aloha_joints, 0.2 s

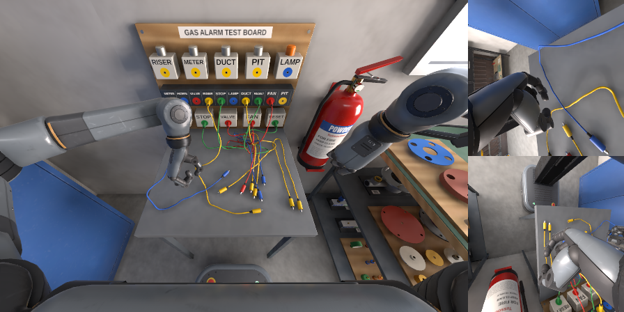R joints 80 120 -76 130 -69 68 69, 407 -307 955, 63 -29 -72, -44 63 -64, 6, tips 17 30 108, 25 63 109, 6 44 75, -13 40 67. L joints 68 68 -71 106 -72 96 -8, 402 127 843, -7 -54 -84, 62 -69 38, 6, tips 17 -30 108, 25 -62 109, 6 -44 75, -13 -40 67. Torso joints 534. Base. Head 0 50. Camera 127 0 1285, 65 0 -76, 0 -100 0
[1.183, 1.188, -1.244, 1.856, -1.255, 1.682, -0.146, 0.06, 0.017, -0.030, 0.108, 0.025, -0.062, 0.109, 0.006, -0.044, 0.075, -0.013, -0.040, 0.067, 1.397, 2.097, -1.325, 2.277, -1.206, 1.184, 1.211, 0.07, 0.017, 0.030, 0.108, 0.025, 0.063, 0.109, 0.006, 0.044, 0.075, -0.013, 0.040, 0.067, 0.534, 0.000, 0.000, 0.000, -0.001, 0.869]

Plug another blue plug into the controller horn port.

[1.277, 1.085, -1.276, 1.884, -1.445, 1.729, -0.229, 0.06, 0.018, -0.030, 0.108, 0.025, -0.063, 0.109, 0.006, -0.044, 0.074, -0.013, -0.040, 0.066, 1.397, 2.098, -1.326, 2.277, -1.205, 1.184, 1.210, 0.07, 0.017, 0.030, 0.108, 0.025, 0.063, 0.109, 0.006, 0.044, 0.074, -0.013, 0.040, 0.067, 0.534, 0.000, 0.000, 0.000, -0.002, 0.869]
